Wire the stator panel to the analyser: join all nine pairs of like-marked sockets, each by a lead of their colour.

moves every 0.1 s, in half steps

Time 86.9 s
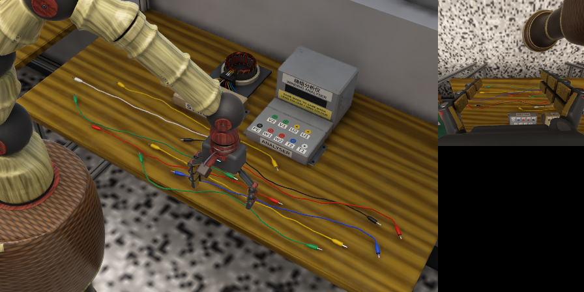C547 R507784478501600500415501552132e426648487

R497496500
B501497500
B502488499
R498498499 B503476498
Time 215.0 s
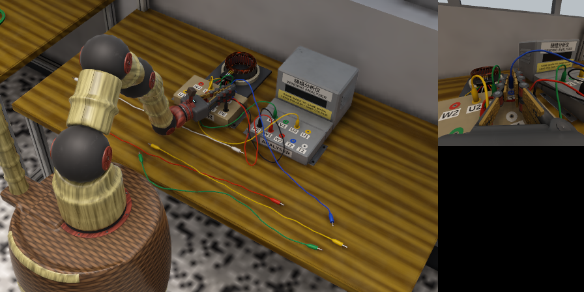C547 R513850648578502562562500422010e447758554

R500506494
hold
hold
hold
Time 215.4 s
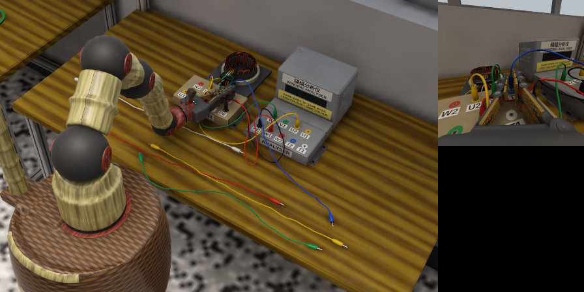C547 R512851648578502562562500422010e447759554

R500512494
R500524494500500503500
R498536491498500504500
R496542490494500505500
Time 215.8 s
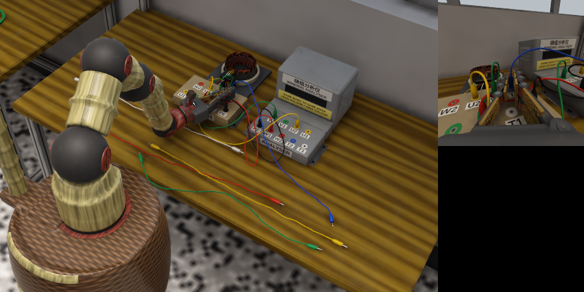C547 R512853648578501562562501422010e447761554

R495552486491500508500
R495560483491498511500
R494560481
R495550483
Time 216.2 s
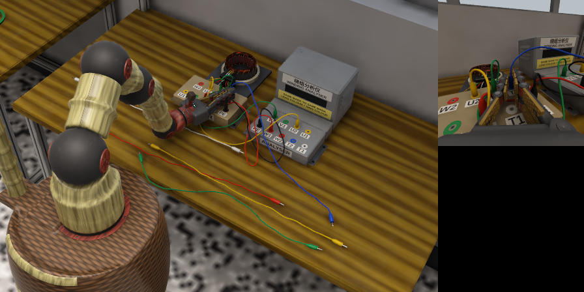C547 R512854648579501562562501421010e447764555

R498528489491498505500
R500504494496500501513
R502498496
R500498494499498501500
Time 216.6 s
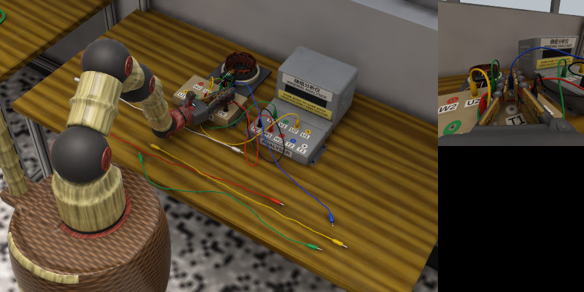C547 R512854648579501562562500421010e447763555

hold
hold
R499494496
hold
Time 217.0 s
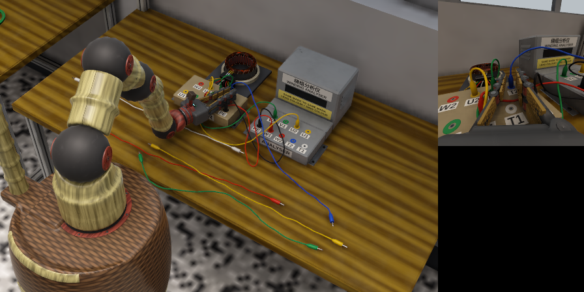C547 R512854648578502563563500422023e447761554

hold
hold
hold
R487492485
R470484473501502501500
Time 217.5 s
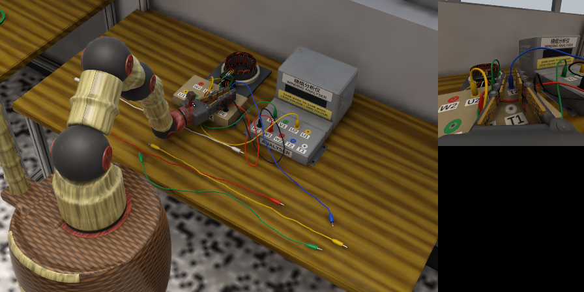C547 R511854647578502563563500422023e446761554

R453464459507510505500
R447442453512518511500
R449424455518526517500
R458410460524534521500
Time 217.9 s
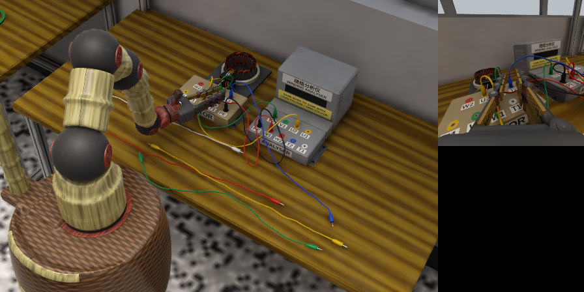C547 R501845639584504555554510417023e438748553

R473406457531542526500
R487408450537550529505e462432491
R512424435544556531500
R534444424548560529500
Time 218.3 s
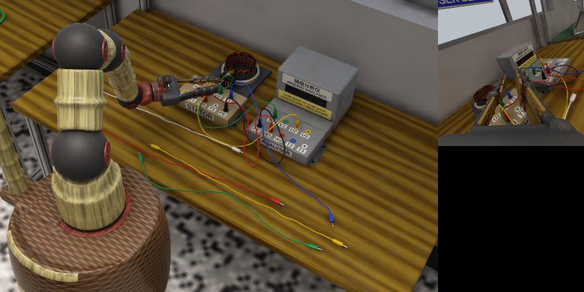C547 R497829631594510532527535410023e430732551

R557472414551564527500
R568490414552564525500
R572502416554564521500
R572504416554564518500
